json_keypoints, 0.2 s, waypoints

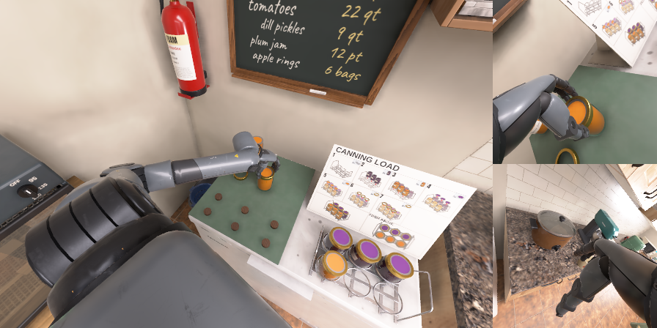R 429 -499 443, 2 -1 -100, 82 -57 2, 96, tips 17 -13 122, 29 106 123, 6 107 125, -18 107 121. L 551 311 117, -2 0 -100, -96 28 2, 64, tips 17 -7 124, 27 -87 125, 6 -88 124, -14 -43 56. Base. Camera 110 51 740, 51 43 -75, 65 -76 0
{"right": {"points": [426.9, -497.7, 563.1, 381.6, -466.0, 441.8, 476.5, -532.7, 444.4], "thumb": [16.8, -12.7, 121.9], "index": [29.1, 106.0, 123.5], "middle": [5.6, 107.0, 124.6], "ring": [-18.0, 106.8, 121.1]}, "left": {"points": [553.2, 310.5, 236.8, 510.4, 322.8, 117.7, 591.3, 299.0, 116.0], "thumb": [17.1, -6.5, 123.7], "index": [27.2, -86.6, 124.8], "middle": [5.6, -88.1, 124.4], "ring": [-13.6, -42.8, 56.1]}, "base": [0.0, 0.0, 0.000]}

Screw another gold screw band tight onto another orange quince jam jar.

{"right": {"points": [427.2, -497.9, 562.6, 382.0, -466.2, 441.4, 476.9, -532.8, 444.0]}, "left": {"points": [555.4, 309.0, 238.7, 519.2, 305.3, 119.2, 588.3, 313.3, 118.3], "thumb": [19.8, -41.8, 118.4], "index": [26.2, -68.9, 123.6], "middle": [5.6, -70.8, 121.3], "ring": [-13.5, -42.8, 56.0]}, "base": [0.1, 0.0, 0.000]}
